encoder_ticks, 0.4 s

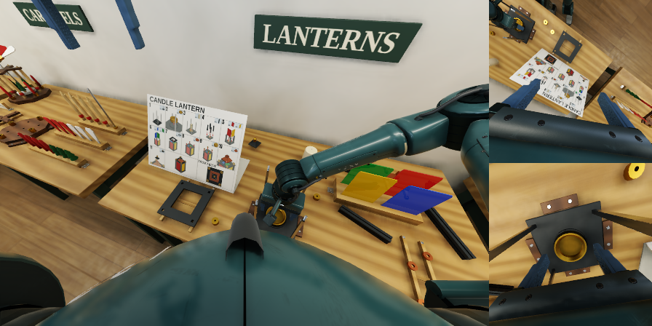R joints 93 29 -124 120 -109 62 -64, 341 -107 62, 6 -1 -100, 34 94 1, 84. L joints 147 34 -128 77 -47 101 -148, 462 250 492, 0 0 -100, 0 100 0, 110. Torso joints 500. Base. Head 0 49. Camera 108 0 565, 66 0 -75, 0 -100 0
3108,2378,640,3418,811,2756,1323,84,3719,2438,594,2926,1511,3196,358,110,500,0,0,2048,2049,2601

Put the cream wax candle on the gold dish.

3255,2423,720,3491,990,2830,1274,84,3719,2437,594,2926,1511,3196,359,110,500,0,0,2048,2049,2600
